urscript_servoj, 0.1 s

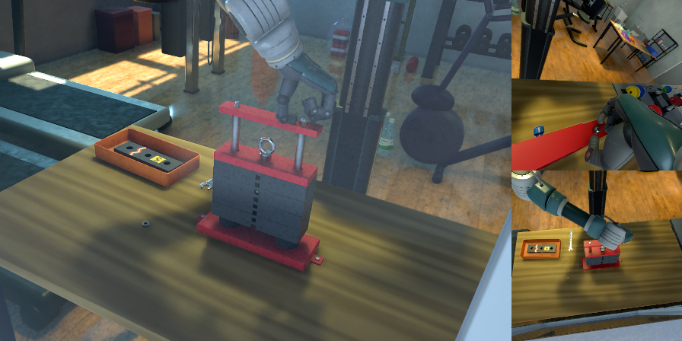R joints 84 25 -101 82 -55 71 91, 480 17 1076, 1 0 -100, -71 71 0, 12, tips 18 28 106, 17 66 108, 6 43 74, -10 40 66, -21 39 60. Torso joints 887. Base. Camera 1184 241 1395, -80 -35 -49, -44 90 7
servoj([1.4710, 0.4448, -1.7636, 1.4245, -0.9646, 1.2433, 1.5863])
rq_move(224)
set_thumb([0.018, 0.028, 0.106])
set_index([0.017, 0.066, 0.108])
set_middle([0.006, 0.043, 0.074])
set_ring([-0.010, 0.040, 0.066])
set_little([-0.021, 0.039, 0.060])
set_torso([0.887])
set_base([0.000, 0.000, 0.0000])

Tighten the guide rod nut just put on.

servoj([1.4701, 0.2934, -1.7635, 1.2640, -0.9865, 1.5469, 1.1877])
set_thumb([0.018, 0.028, 0.107])
set_middle([0.006, 0.044, 0.074])
set_little([-0.021, 0.040, 0.059])
set_base([0.000, 0.000, -0.0001])
